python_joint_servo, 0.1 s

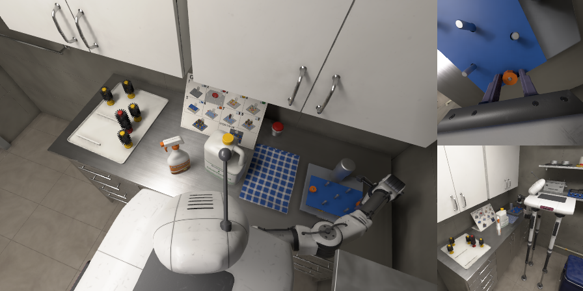R joints 78 100 -106 49 109 -86 80, 638 -554 62, 0 1 -100, 93 -36 0, 38. Torso joints 678. Base. Camera 68 -58 1124, 51 16 -85, 35 -94 3
arm.servo_j([1.359, 1.753, -1.850, 0.852, 1.901, -1.493, 1.397])
arm.gripper.move(0.038)
torso.move(0.678)
base.move(0.000, 0.000, 0.000)

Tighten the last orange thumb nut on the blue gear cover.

arm.servo_j([1.359, 1.753, -1.850, 0.852, 1.901, -1.493, 1.399])
arm.gripper.move(0.001)
